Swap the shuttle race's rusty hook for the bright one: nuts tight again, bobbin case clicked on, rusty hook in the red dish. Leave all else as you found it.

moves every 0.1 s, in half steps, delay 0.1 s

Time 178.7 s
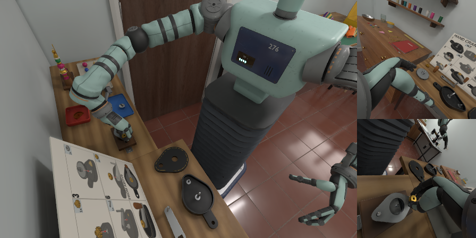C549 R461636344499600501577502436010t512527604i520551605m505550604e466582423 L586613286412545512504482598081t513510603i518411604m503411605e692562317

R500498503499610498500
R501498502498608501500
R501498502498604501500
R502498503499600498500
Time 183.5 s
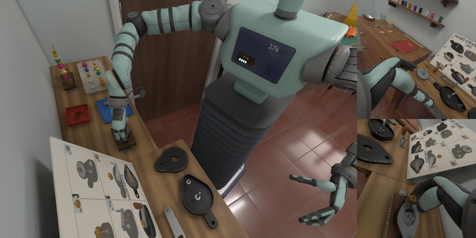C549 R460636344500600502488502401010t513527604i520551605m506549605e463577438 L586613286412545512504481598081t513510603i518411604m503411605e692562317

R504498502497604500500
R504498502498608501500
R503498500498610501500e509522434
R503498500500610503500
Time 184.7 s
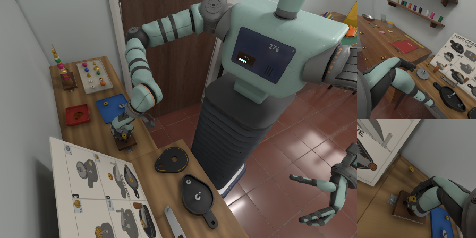C549 R461637344500600500408501460016t513524604i520554605m505551606e466584426 L586613286412545512504481598081t513510603i518411604m503411605e692562317

R501496502499390498500t500495500m500509499
R501496502500390500500t500498500m500508499
R500498503500394500500m500503500
R498498501499398498500
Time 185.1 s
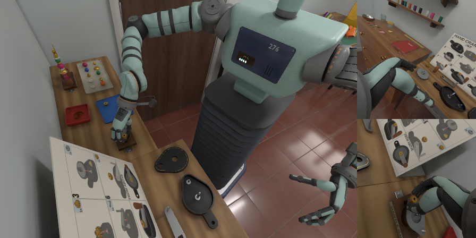C549 R461637344500600502459502409025t512520604i520557605m506559605e464580436 L586613286412545512504481598081t513510603i518411604m503411605e692562317

R498496501499402498500
R497496502499402498500m500499500
R498494501499398498500
R502496499499394498500
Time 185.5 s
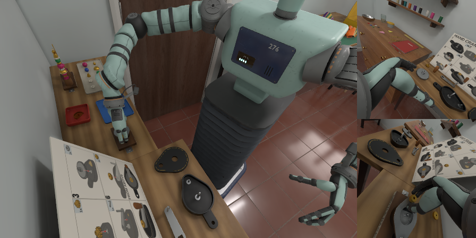C549 R460637344499600501542501409025t513521604i520558605m506558605e464579433 L586613286412545512504481598081t513510603i518411604m503411605e692562317

R503496500499390498500
R504496502499390498500t500501500
R503496500500390500500t500505500i500496500m500496500
R503496500501390502500
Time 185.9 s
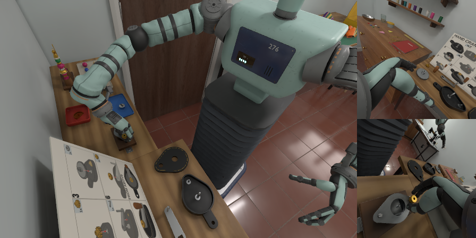C549 R461637344501600499595499470023t513522604i520557605m506558605e468582412 L586613286412545512504481598081t513510603i518411604m503411605e692562317

R504496502501422502500t500505500i500496500m500496500
R502496503502468503500t500504500i500496500m500496500
Rt500499500i500496500m500496500
Ri500495500m500496500
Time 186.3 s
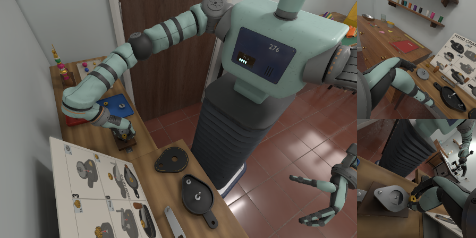C549 R461636343500600500600500504015t513525605i520553605m506553605e472581402 L586613285412545512504481598081t513510603i518411604m503411605e692562317

R500498503500500500500i500496500m500495500
Rt500506499i500499500m500499500
R500498503500514500500t501511497i499497498m499498498
R500498503500556500500t501516495i499495497m499496497
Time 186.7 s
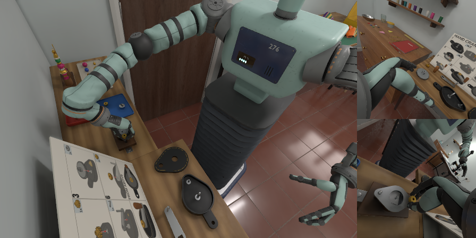C549 R461636343500600500600500500012t512525604i520550605m506551605e472581403 L586613286412545512504481598081t513510603i518411604m503411605e692562317

R500498503500592500500t502514496i499494498
R498498504500606500500
R500496503498608501500i498493498m500496499
R501496502498608501500
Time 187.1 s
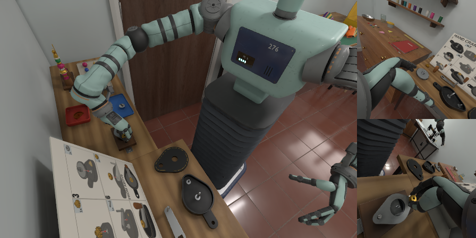C549 R460637343499600501579501439010t512528604i521551605m505550604e467583419 L586613286412545512504482598081t513510603i518411604m503411605e692562317

R501498502500608500500m500495498e487474577
R500498503499606498500
R501498502497602500500
R501498502498598501500
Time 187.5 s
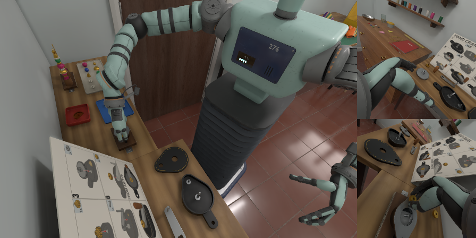C549 R461637344500600502501502400010t512527604i520551605m505550604e463576437 L586613286412545512504481598081t513510603i518411604m503411605e692562317

R501498502500598500500
R501498502500602500500
R500496500498608501500
R500496500498610501500
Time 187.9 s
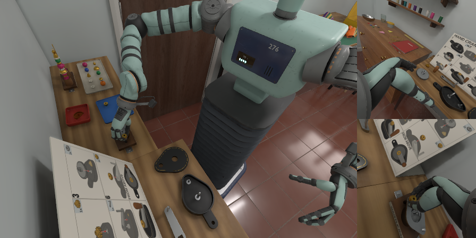C549 R461637344501600501438502421010t512527604i520551605m505550604e464578436 L586613286412545512504481598081t513510603i518411604m503411605e692562317

R500496500501610502500
R500498500502610503500
R500498500502604503500t501510497i499494498m500497499
R498496501502570503500t501504499i500498500m500499500
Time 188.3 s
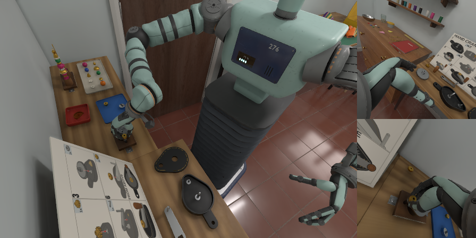C549 R461637344501600499400501493010t512527604i520550605m505550604e466584421 L586613286412545512504481598081t513510603i518411604m503411605e692562317

R498496501t501500500i500501500m500501500
R500496503503468500500t501499500i500502500m500501500
R500498503502418499500t501499500i500503500m500502500e484498564
R500498503500394500500t501498500i500503500m500502500
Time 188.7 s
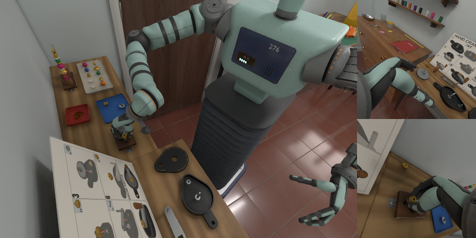C549 R461637343501600500401500484014t512525605i520552605m505552605e467584420 L586613286412545512504481598081t513510603i518411604m503411605e692562317

R500496503500390500500t500495500i500505500m500505500
R500496503500390500500t501495500i500505500m500505500
R498498501500390500500t501497500
R500498503499392498500
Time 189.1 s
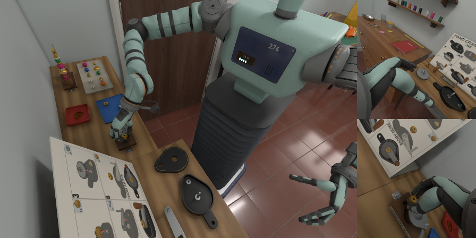C549 R461637343500600501446501416024t512520605i520557605m505557605e464580436 L586613286412545512504481598081t513510603i518411604m503411605e692562317

R500498503499398498500m500501500
R496498501499402498500
R496496501499402498500
R499494498499398498500
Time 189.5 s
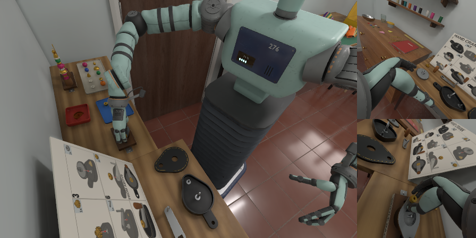C549 R460637344500600501519501402025t513520605i520558605m505558605e463577436 L586613286412545512504481598081t513510603i518411604m503411605e692562317

R502496499499394498500
R503496500499390498500
R504496502500390500500
R504496502500390500500t500505500i500495500m500496500
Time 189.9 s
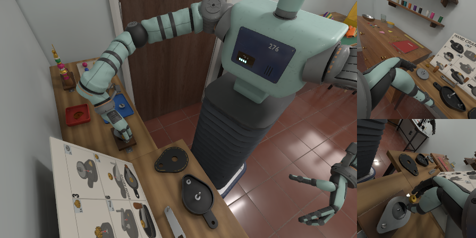C549 R461637344500600500585500447025t513520605i520558605m505558605e466582420 L586613286412545512504481598081t513510603i518411604m503411605e692562317

R501496502500390500500
R501496502500416503500t500505500i500495500
R501498502502460503500t500505500i500495500m500496500
Rt500504500i500495500m500496500
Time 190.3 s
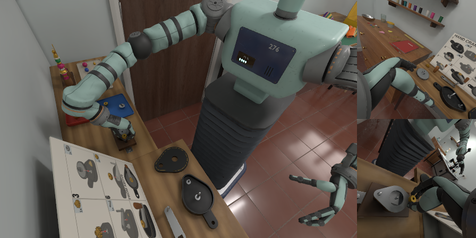C549 R461636343500600499600500502016t513525605i520553605m505554605e471581403 L586613285412545512504481598081t513510603i518411604m503411605e692562317

R501496504501498502500t500499500i500497500
Ri500500499m500496500
Rt500507499i499497499m500499500
R500498503500526500500t501512497i499494498m500497499
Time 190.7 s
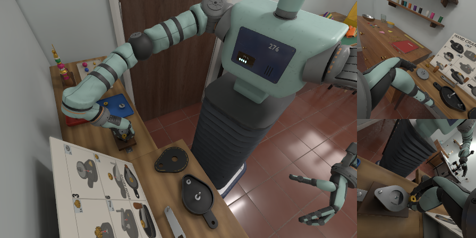C549 R461636343500600500600500504014t513524605i520552605m505550605e472580401 L586613286412545512504481598081t513510603i518411604m503411605e692562317

R500498503500570500500t501512497m500498498
R499498506500598500500i499494498m500497498
R499498506498606501500t502511496i499493498
R501498504498608501500t502512496i498493498m500496498
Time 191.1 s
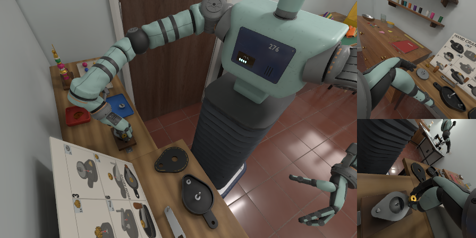C549 R461637343499600501587501451010t511527604i521551605m505550604e468582415 L586613286412545512504481598081t513510603i518411604m503411605e692562317

R500496503499608498500t503513496i498492498m500495498
R500498503499608498500i498492497
R501498502498606501500
R502498503498602501500i498491497
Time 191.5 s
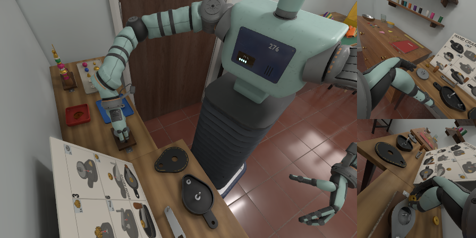C549 R460637344500600502524502403010t512528604i520551606m505550604e464580434 L586613286412545512504481598081t513510603i518411604m503411605e692562317

R502498503499600498500
R501498502500600500500
R501498502498604501500
R501496502500608503500
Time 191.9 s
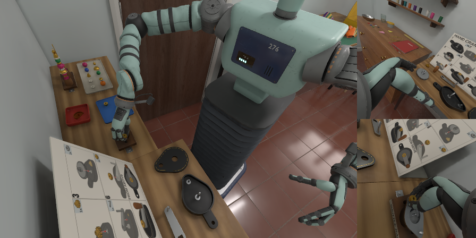C549 R461637344501600501450502414010t511528604i520551606m505550605e464578437 L586613286412545512504481598081t513510603i518411604m503411605e692562317

R500496500501608502500e508522430
R500498500501608502500
R498498501502610503500t504513496
R500496500502596503500t503509498i499494498m500497499
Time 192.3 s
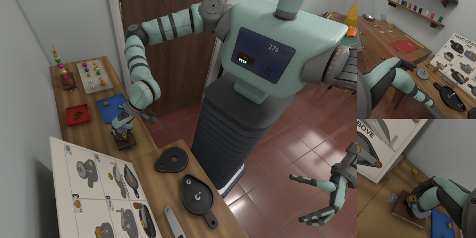C549 R461637344502600499402502478010t511527604i520551606m505550604e466583424 L586613286412545512504481598081t513510603i518411604m503411605e692562317

R500496500502558503500t501502500i500499500m500499500
R498496501501510502500t500499500i500501500m500501500
R498498501501456502500i500502500m500502500
R500498503501418502500t501499500i500503500m500502500e486498562
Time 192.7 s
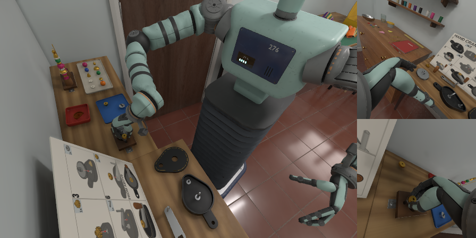C549 R461637343501600499400500499014t511525605i520551606m505551605e468585417 L586613286412545512504481598081t513510603i518411604m503411605e692562317

R500496503500404500500t501498500i500503500m500503500
R500496503500402500500t500495500i500506500m500506500
R500498503500402500500t501495499
R498498501500402500500t501497500
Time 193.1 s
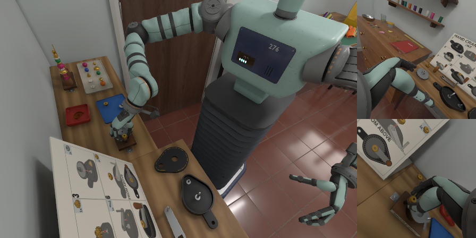C549 R461636344501600501420501439021t512522605i520556606m505555605e465583429 L586613286412545512504481598081t513510603i518411604m503411605e692562317

R500498503500400500500t501499500
R498498504499400498500
R497496502499402498500
R496496501499402498500
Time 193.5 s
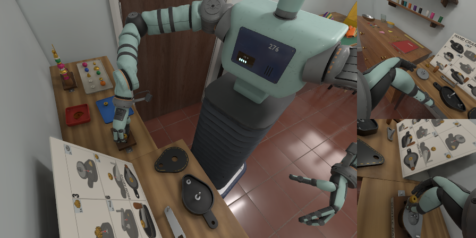C549 R461637344500600502484502401025t512520605i520558606m505558605e463578438 L586613286412545512504481598081t513510603i518411604m503411605e692562317

R497494500499404498500
R500496500499402498500
R503498500497400500500
R503496500497402500500t500505500i500495500m500497501
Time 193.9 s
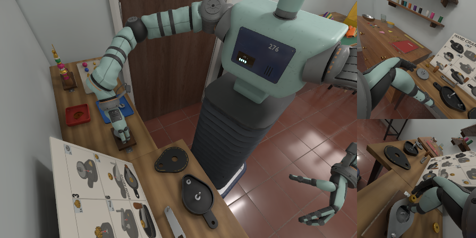C549 R460637344500600500563500422025t512520605i520558606m505558605e465581428 L586613286412545512504481598081t513510603i518411604m503411605e692562317

R501496502500402500500t500506500i500494500m500496501
R503496500501414502500t500506500i500494500m500495500
R503496500501452502500t500506500i500493500m500494500
R502496503501484502500t500505500m500494500
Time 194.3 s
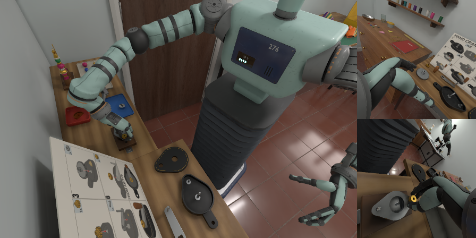C549 R461636343500600500594499467015t513525605i520552606m505554606e467582414 L586613286412545512504481598081t513510603i518411604m503411605e692562317

Rt500500499i499498500m500495500
Rt501507498i499497499m500499499
R500498503t501512496i499495497m500498497
Rt502513496
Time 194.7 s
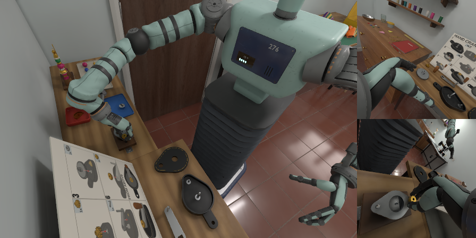C549 R461636343500600500595500470012t512526605i520551606m505551606e468582412 L586613286412545512504481598081t513510603i518411604m503411605e692562317

R500496503500506500500t502515495i498493497m500495497
R501496502500514500500i498492498
R501496502500532500500
R501496502500552500500
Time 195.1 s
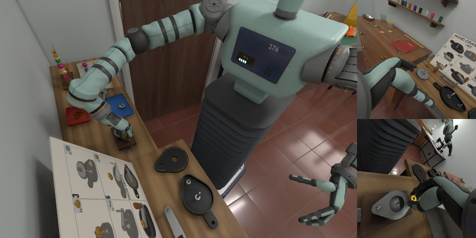C549 R461637343500600501591500458010t512528604i520551606m506551604e467582416 L586613286412545512504481598081t513510603i518411604m503411605e692562317

R501496502500564500500e486494562
R500496503498566501500
R500496503498566501500
R501496502499566498500t503514495i498491497
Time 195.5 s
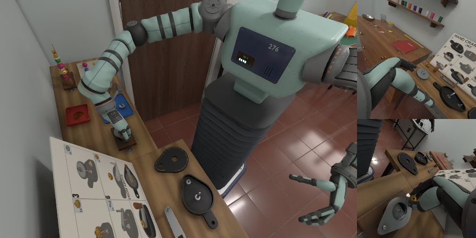C549 R461637344499600501560501420010t512528604i520551606m506551604e464580429 L586613286412545512504481598081t513510603i518411604m503411605e692562317

R501496502499566498500t503516494i498490496m499494497
R500496500500566500500t503514495i498492497m499495498
R500496500500566500500t504516495i498492497m499494498
R498496501500568500500t505515495m500495498
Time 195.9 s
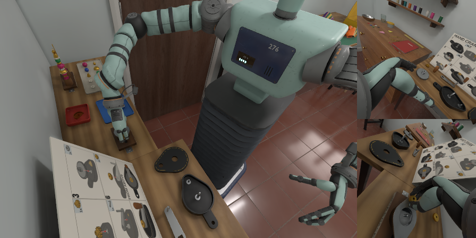C549 R461637344500600501513501401010t511528604i520550605m505550604e463576436 L586613286412545512504481598081t513510603i518411604m503411605e692562317

R498496501500568500500
R501496502498566501500m500495498
R500496500498566501500
R498496501500568500500
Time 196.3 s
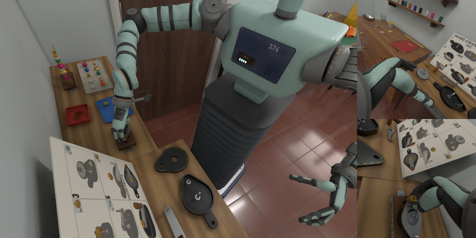C549 R461637344500600501470501405010t510528604i520550605m505551605e463574437 L586613286412545512504481598081t513510603i518411604m503411605e692562317

R498496501500568500500t506516495i498492497
R498496501498568501500t507518494i498490497m500493498
R498496501498568501500t508520493i498489496m500493497
R500496500500568500500t509520492
